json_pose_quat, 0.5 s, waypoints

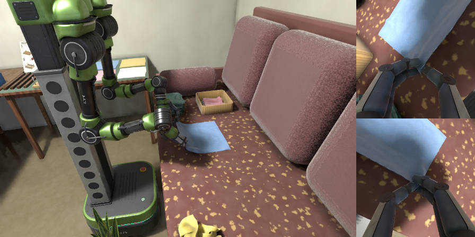R 423 -226 764, 57 7 -82, 57 -75 33, 0, tips 0 -2 143, 12 1 146, -12 2 147. L 419 7 763, 56 -23 -79, -74 -56 -37, 0, tips 0 12 146, 12 1 139, -12 0 140. Base. Camera 322 -1043 1454, 9 83 -55, 99 -14 -5
{"right": {"position": [0.423, -0.226, 0.764], "rotation": [0.073, 0.888, 0.347, 0.292], "gripper": 0.000, "thumb": [0.000, -0.002, 0.143], "index": [0.012, 0.001, 0.146], "middle": [-0.012, 0.002, 0.147]}, "left": {"position": [0.419, 0.007, 0.763], "rotation": [0.042, -0.822, 0.469, -0.319], "gripper": 0.000, "thumb": [0.000, 0.012, 0.146], "index": [0.012, 0.001, 0.139], "middle": [-0.012, 0.000, 0.140]}, "base": [0.000, 0.000, 0.000]}

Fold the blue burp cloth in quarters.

{"right": {"position": [0.392, -0.227, 0.754], "rotation": [0.068, 0.893, 0.348, 0.275], "thumb": [0.000, 0.020, 0.130], "index": [0.012, -0.017, 0.135], "middle": [-0.012, -0.018, 0.135]}, "left": {"position": [0.388, 0.007, 0.753], "rotation": [0.038, -0.825, 0.469, -0.313], "thumb": [0.000, 0.009, 0.145], "index": [0.012, 0.004, 0.138], "middle": [-0.012, 0.002, 0.139]}}
